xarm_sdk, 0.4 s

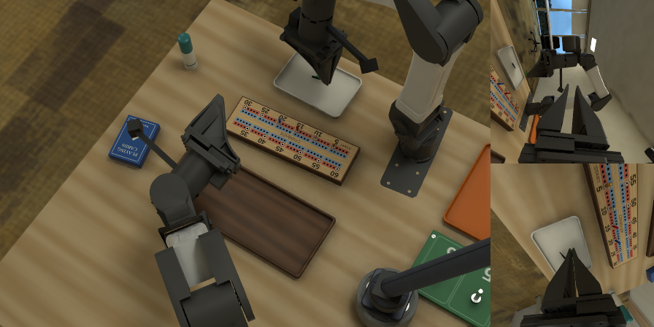R 256 -332 843, 4 20 -98, 25 95 20, 3. L 367 -138 981, -21 -97 15, -16 19 97, 13. Camera -51 372 2055, 27 -36 -89, -89 -45 -9
right.set_servo_cartesian([255.7, -331.8, 843.3, 168.4, -0.7, 165.5])
right.set_gripper_position(37)
left.set_servo_cartesian([367.4, -138.0, 981.2, 81.2, -11.1, -10.8])
left.set_gripper_position(152)

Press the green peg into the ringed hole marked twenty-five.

right.set_servo_cartesian([296.7, -271.4, 895.6, 148.8, 1.1, 176.4])
right.set_gripper_position(0)
left.set_servo_cartesian([367.3, -137.9, 981.0, 81.2, -11.1, -10.8])
